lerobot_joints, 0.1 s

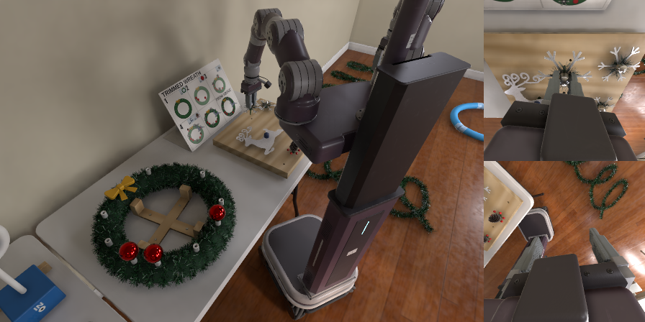R joints 45 9 40 94 0 36 -45, 316 -441 1065, 0 0 -100, 0 -100 0, 94. L joints -9 65 18 64 0 33 32, 537 110 874, -1 0 -100, 38 -93 -1, 20. Torso joints 831. Base. Camera -548 635 1652, 66 -29 -70, -40 -92 0
{"right_j1.pos": 44.6, "right_j2.pos": 9.2, "right_j3.pos": 40.3, "right_j4.pos": 94.1, "right_j5.pos": 0.0, "right_j6.pos": 36.4, "right_j7.pos": -44.7, "right_grip.pos": 100, "left_j1.pos": -9.3, "left_j2.pos": 64.8, "left_j3.pos": 18.0, "left_j4.pos": 64.3, "left_j5.pos": -0.2, "left_j6.pos": 33.2, "left_j7.pos": 31.6, "left_grip.pos": 22, "t1.pos": 830.7, "forward.pos": 0.0, "left.pos": 0.0, "turn_left.pos": 0.0}

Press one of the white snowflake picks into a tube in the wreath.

{"right_j1.pos": 44.6, "right_j2.pos": 9.1, "right_j3.pos": 40.3, "right_j4.pos": 94.2, "right_j5.pos": 0.0, "right_j6.pos": 36.4, "right_j7.pos": -44.6, "right_grip.pos": 100, "left_j1.pos": -5.2, "left_j2.pos": 56.7, "left_j3.pos": 23.2, "left_j4.pos": 74.0, "left_j5.pos": -0.5, "left_j6.pos": 26.6, "left_j7.pos": 27.8, "left_grip.pos": 0, "t1.pos": 830.7, "forward.pos": 0.0, "left.pos": -0.2, "turn_left.pos": 0.0}
